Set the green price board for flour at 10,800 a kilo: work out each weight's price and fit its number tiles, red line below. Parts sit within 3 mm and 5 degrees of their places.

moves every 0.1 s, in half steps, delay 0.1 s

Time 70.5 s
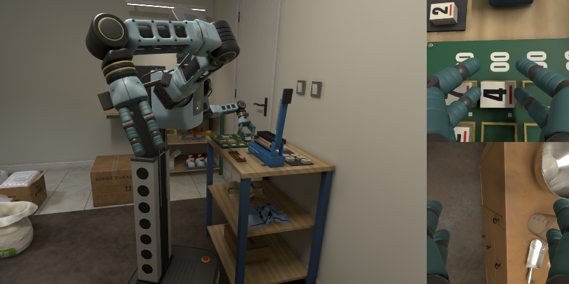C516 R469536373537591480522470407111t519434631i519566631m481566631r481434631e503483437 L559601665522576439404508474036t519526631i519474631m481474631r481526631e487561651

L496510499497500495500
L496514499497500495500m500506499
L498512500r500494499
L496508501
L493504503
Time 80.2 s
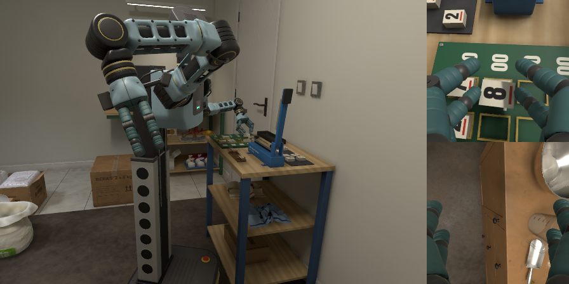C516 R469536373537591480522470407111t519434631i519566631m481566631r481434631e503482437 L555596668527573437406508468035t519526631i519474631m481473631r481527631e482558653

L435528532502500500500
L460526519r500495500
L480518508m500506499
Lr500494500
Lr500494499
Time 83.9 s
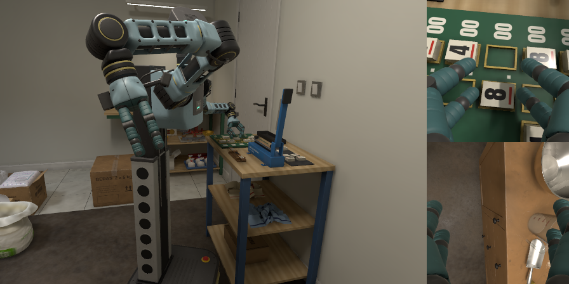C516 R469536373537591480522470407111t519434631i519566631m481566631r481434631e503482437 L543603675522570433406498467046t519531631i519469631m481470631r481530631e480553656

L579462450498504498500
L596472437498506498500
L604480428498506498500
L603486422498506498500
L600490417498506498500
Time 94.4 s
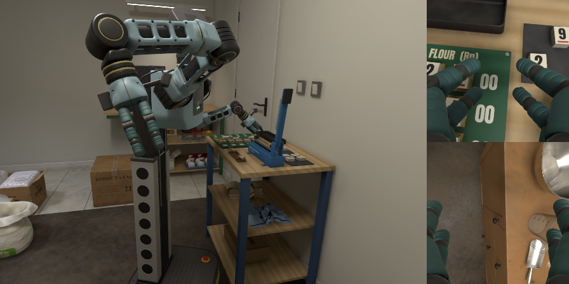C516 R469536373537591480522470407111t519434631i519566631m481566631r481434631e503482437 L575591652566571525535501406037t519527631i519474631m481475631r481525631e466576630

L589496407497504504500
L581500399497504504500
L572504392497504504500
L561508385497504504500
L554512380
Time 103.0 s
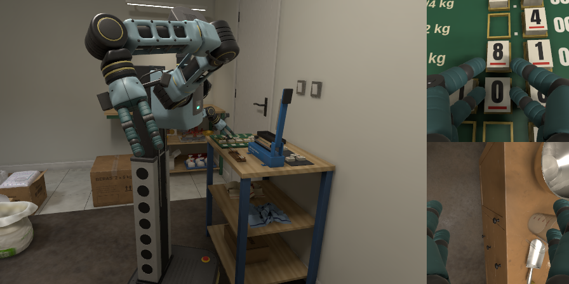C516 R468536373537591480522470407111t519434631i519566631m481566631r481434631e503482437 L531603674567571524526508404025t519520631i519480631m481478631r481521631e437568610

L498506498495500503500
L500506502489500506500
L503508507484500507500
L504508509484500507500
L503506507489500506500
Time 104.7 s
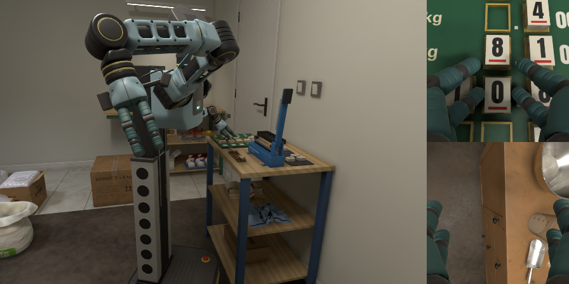C516 R468536373537591480522470407111t519434631i519566631m481566631r481434631e503482437 L531605674563576517526500403036t519526631i519474631m481477630r481524631e439568615

L500486500m500497501r500501500
L502474500
L517462497500506500500
L541458490500514500500
L567460480500522498500
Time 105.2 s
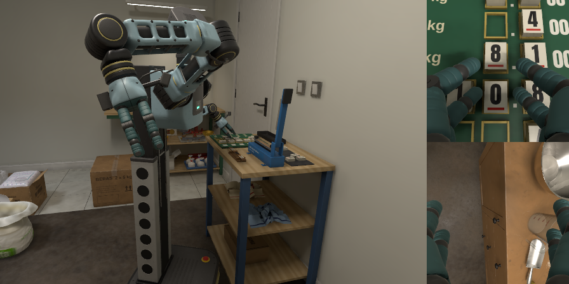C516 R468536373537591480522470407111t519434631i519566631m481566631r481434631e503482437 L532601674563576516525500403036t519526631i519474631m481474631r481526631e439567617

L591468473500530498500
L605478465500534498500
L612484460498538498500
L611488454498540498500
L608492450498540498500
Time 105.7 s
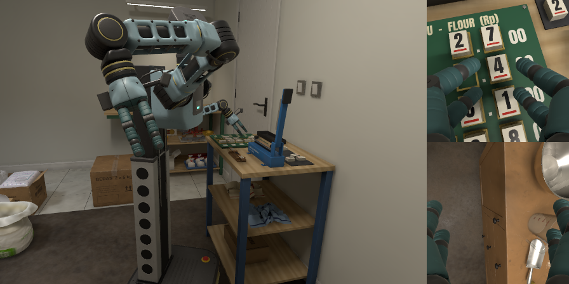C516 R468536373537591480522470407111t519434631i519566631m481566631r481434631e503482437 L553595667566575500501500400036t519526631i519474631m481474631r481526631e449568630

L605496443500542498500e578494560
L604498439501542496500e581490554
L600498434501542496500
L597498429498542498500
L594498426498542498500
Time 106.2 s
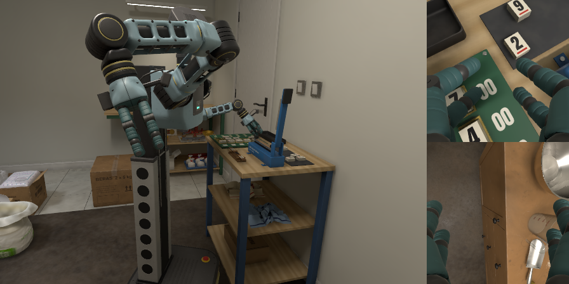C516 R468536373537591480522470407111t519434631i519566631m481566631r481434631e503482437 L576594653564575480470500405036t519526631i519474631m481474631r481526631e467567643

L591498422498542498500
L585498417499542496500
L582498414498542498500
L577498409498542498500
L573500406498540498500
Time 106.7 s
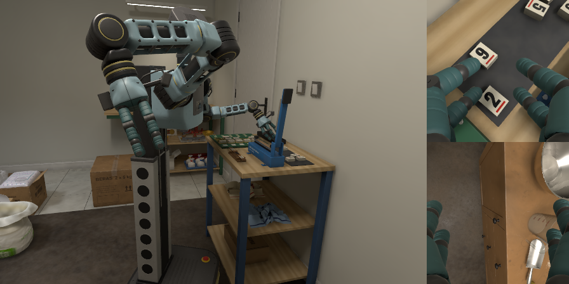C516 R469536373537591480522470407111t519434631i519566631m481566631r481434631e503482437 L596594635555574461442500419036t519526631i519474631m481474631r481526631e488564649

L568502401499540496500
L566504399496540497500
L561508396496540497500
L557512393496540497500
L551518396498538498500
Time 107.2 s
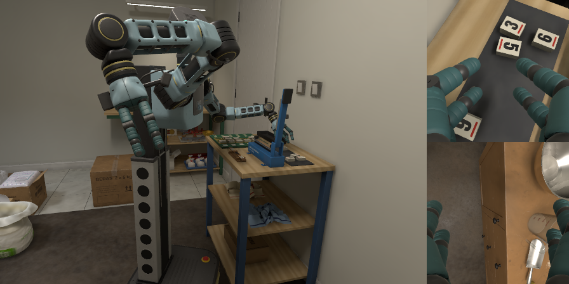C516 R469536373537591480522470407111t519434631i519566631m481566631r481434631e503482437 L610595614541573445420499440036t519526631i519474631m481474631r481526631e509562644

L543526404498532498500
L531532425498526498500
L518536450498516498500
L507528473500510498500
L502516488
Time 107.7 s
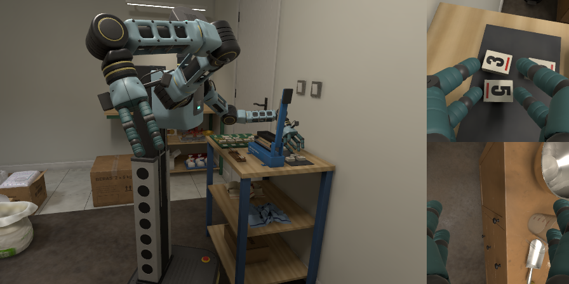C516 R469536373537591480522470407111t519434631i519566631m481566631r481434631e502482437 L618601597530572437410499457036t519526631i519474631m481474631r481526631e524562631

hold
hold
hold
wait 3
L495498503
hold
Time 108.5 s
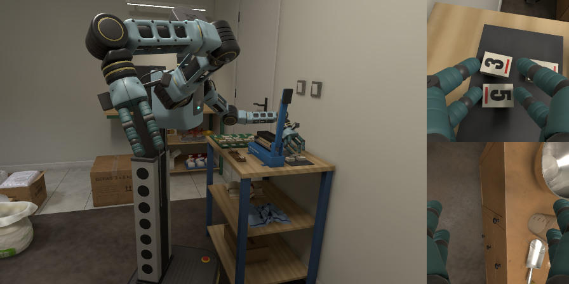C516 R468536373537591480522470407111t519434631i519566631m481566631r481434631e502482437 L618603596529572437409500458036t519526631i519474631m481474631r481526631e525563630

hold
hold
L498502502t500505500i500495500m500495500r500505500
L498506502
L498508500
L498510500
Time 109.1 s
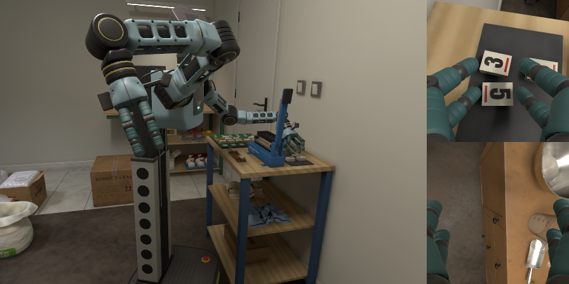C516 R469536373537591480522470407111t519434631i519566631m481566631r481434631e502482437 L618604596529572437409500458042t519530631i519471631m481471631r481529631e525563630

L498512500
L498514502
L498512502
L498510502
hold
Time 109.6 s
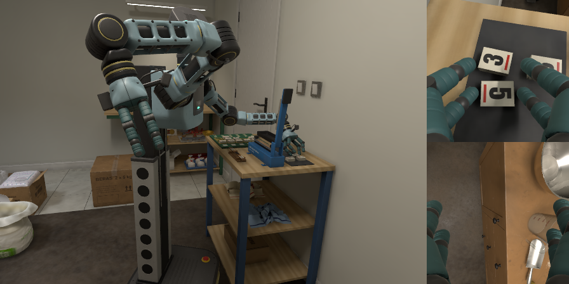C516 R469536373537591480522470407111t519434631i519566631m481566631r481434631e502482437 L618606596529572437409500458046t519531631i519469631m481469631r481531631e525563629

hold
hold
Lt500495500i500505500m500505500r500495500
Lt500492498i500511498m500510498r500489498
Lt500495500i500504500m500504500r500496500
Lt500491498i500513497m500513497r500487497
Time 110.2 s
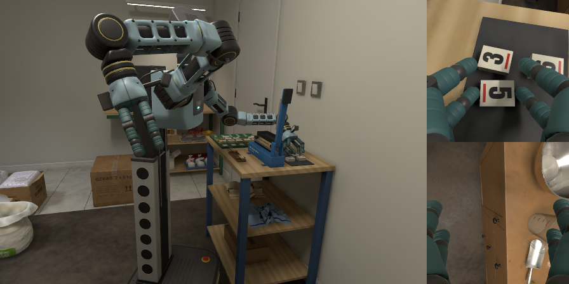C516 R468536373537591480522470407111t519434631i519566631m481566631r481434631e502482437 L618607596529572437409500458039t519527631i519473631m481473631r481527631e525564629

L500496500t500501501i500498501m500501501r500500501
L500484500
L498468502498496500500
L489450514498486500500t500502500r500498500
L478442530500472500500m500502500
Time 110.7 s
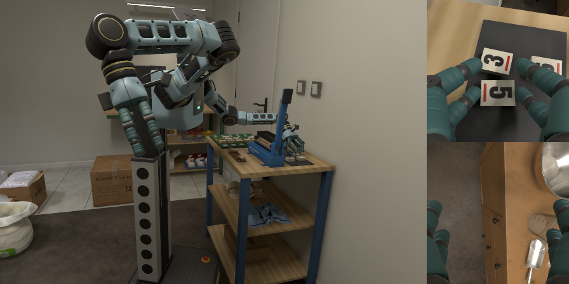C516 R469536373537591480522470407111t519434631i519566631m481566631r481434631e502482437 L618606596529572437409500458033t519525631i519476631m481473631r481527632e525563629

L464446550500454498500
L453458562498440498500r500498499
L448470569498432498500m500502499r500497499
L448478569499428496500m500503499
L448484569499428496500r500497499
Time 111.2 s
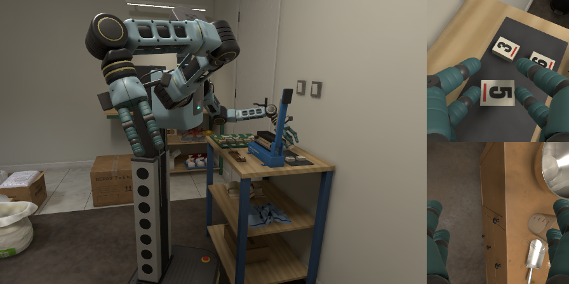C516 R468536373537591480522470407111t519434631i519566631m481566631r481434631e502482437 L612595605547572448425501433036t519526631i519474631m481473632r481527632e508565641

L447488571499428496500e406516510
L447492573501428496500e416526492
L447496573502428498500m500503499
L447498573502426498500r500497499
L447498573502426498500
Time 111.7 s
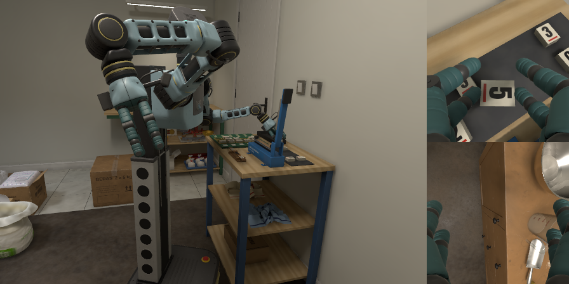C516 R468536373537591480522470407111t519434631i519566631m481566631r481434631e503482437 L601592622570570484475502403036t519526631i519474631m481473631r481527631e488569644

L445500575502426498500m500504499
L445502575502426498500r500496499
L445502575502426498500
L447502573504424499500e489528453
L445502573504424501500r500496500e500524459
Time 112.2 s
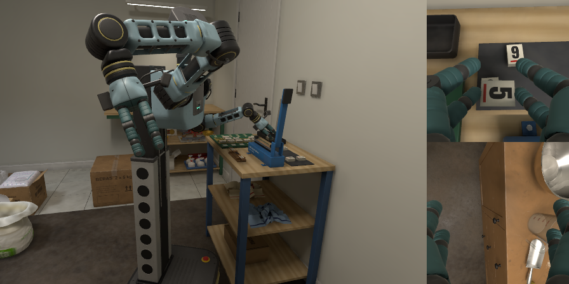C516 R468536373537591480522470407111t519434631i519566631m481566631r481434631e503482437 L589592639569569523529503404036t519526631i519474631m481473631r481527631e478576634

L445502573504426501500e509522463
L445504573504426501500e517522463
L445504573504426501500e527518466
L446504571504426503500e534514472
L446506571504424503500m500505500e541512477
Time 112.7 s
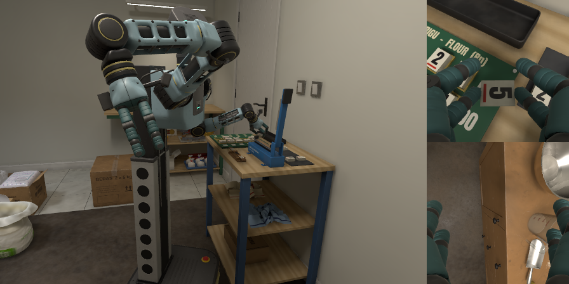C516 R469536373537591480522470407111t519434631i519566631m481566631r481434631e503482437 L578592654550567554571504430036t519526631i519474631m481473631r481527631e479581626

L446508571504424503500r500495499e545510476
L446510571504426503500e555516458
L446512571502426502500m500505499e567518436
L446518569502428502500e580516426
L449524561501432504500e581506430
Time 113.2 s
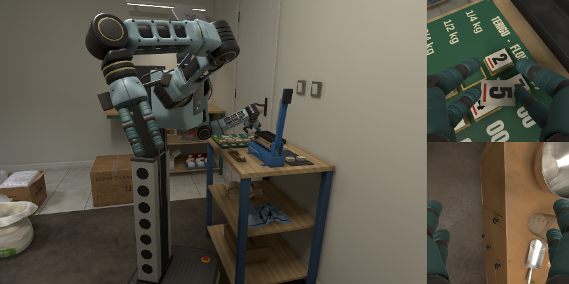C516 R468536373537591480522470407111t519434631i519566631m481566631r481434631e503482437 L565593672510566575598505483036t519526631i519474631m481474632r481527631e489584619

L457532553501440504500e576498443
L468536539499456504500e561494457
L479538524499472504500e540496473
L490528510500486502500r500494499
L495516503
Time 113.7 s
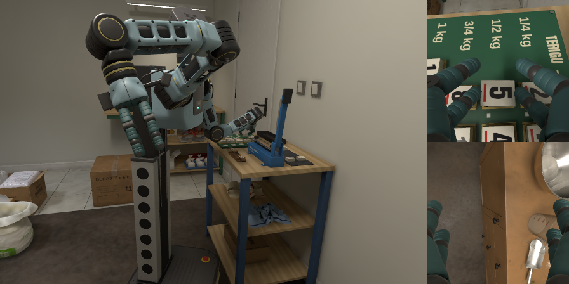C516 R469536373537591480522470407111t519434631i519566631m481566631r481434631e503482437 L556598682479565573597506522036t519526631i519474631m481474631r481527631e503584608

hold
Lm500505498
Lr500494498
hold
hold
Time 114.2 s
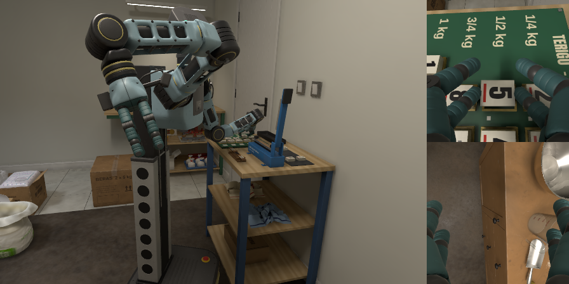C516 R468536373537591480522470407111t519434631i519566631m481566631r481434631e503482437 L555601683476565572596507526036t519526631i519474631m481474631r481526631e504584607

hold
L500502500m500506499
hold
hold
hold
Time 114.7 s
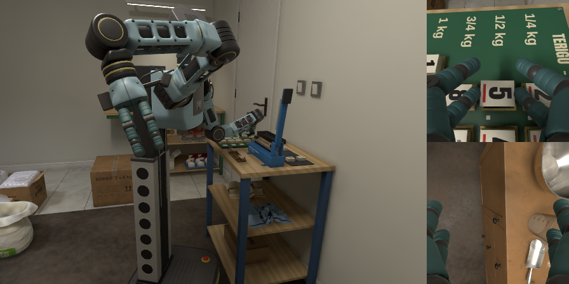C516 R469536373537591480522470407111t519434631i519566631m481566631r481434631e503482437 L555601683476565572596507526036t519526631i519474631m481473631r481526631e504584607

L498506502498500502500r500495499
L498512502496500501500m500507499
L500516502
L500514500
L502508498r500494500
L502504498
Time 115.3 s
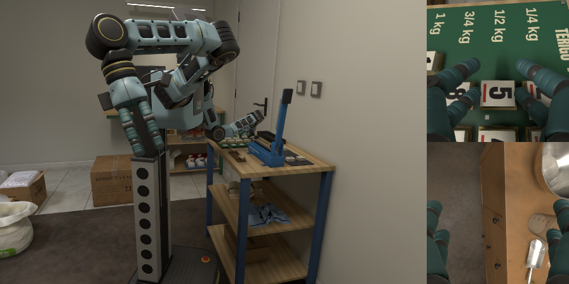C516 R469536373537591480522470407111t519434631i519566631m481566631r481434631e503482437 L555603683476566571596508526036t519526631i519474631m481474631r481526631e504584607

L502504500495500495500m500507499
L498508502492500490500
L495508505491500486500r500495499
L493508505491500486500
L495506505r500496499
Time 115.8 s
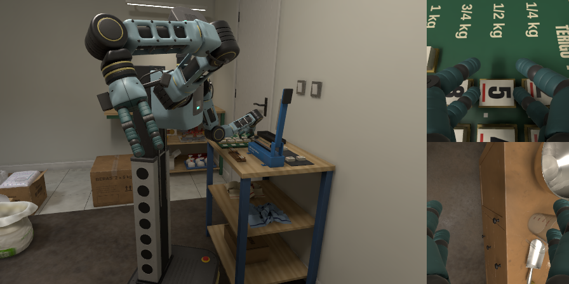C516 R468536373537591480522470407111t519434631i519566631m481566631r481434631e503482437 L555605683480570568597503525036t519526631i519474631m481473631r481525631e504584606

hold
Lm500509499
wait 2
Lm500508498r500496499
Lr500496498
hold
L500500502m500508498
L500500502t500505500i500495500m500503498r500502499
Lm500502498r500503499
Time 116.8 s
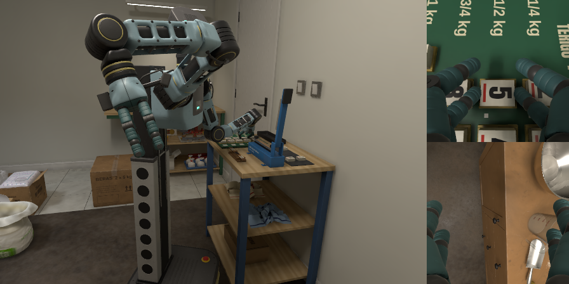C516 R468536373537591480522470407111t519434631i519566631m481566631r481434631e503483437 L555605683482572566597501525036t519526631i519474631m481474631r481526631e503584606

Lm500501498r500504500
Lm500500499r500504500
Lm500499500r500505501
L500498502m500499500r500506501
L500492502498500500500m500498500
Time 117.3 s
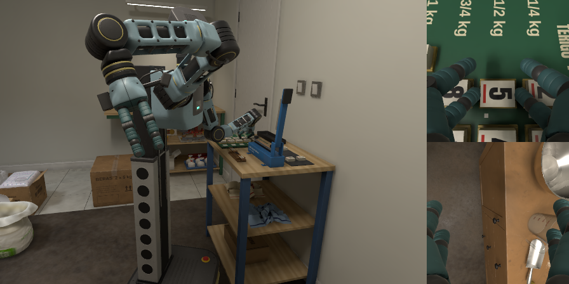C516 R468536373537591480522470407111t519434631i519566631m481566631r481434631e503483437 L555605683482572566597501525045t519531631i519470631m481473630r481527630e503584606

L502478502m500497501r500507501
L509466494500506500500m500497501r500507501
L529462477502516500500r500506501
L553468455502530500500r500506501
L573476437502540498500
